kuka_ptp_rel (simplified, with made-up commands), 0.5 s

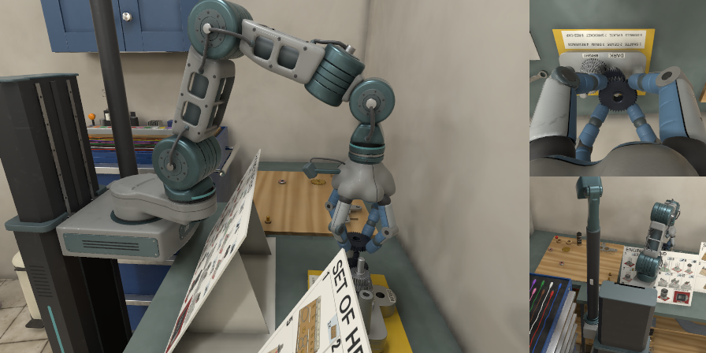R joints 22 -9 13 106 0 60 -58, 566 -147 960, 0 0 -100, 71 70 0, 47, tips 0 -32 156, 33 0 157, 0 33 157, -33 0 157. Torso joints 573. Base. Camera 447 -700 1292, -10 93 -36, 99 11 0

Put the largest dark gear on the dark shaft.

PTP_REL {A1 0.63, A2 0.29, A3 0.98, A4 -0.77, A5 -0.01, A6 -0.21, A7 -0.92}
GRIP(31.9)
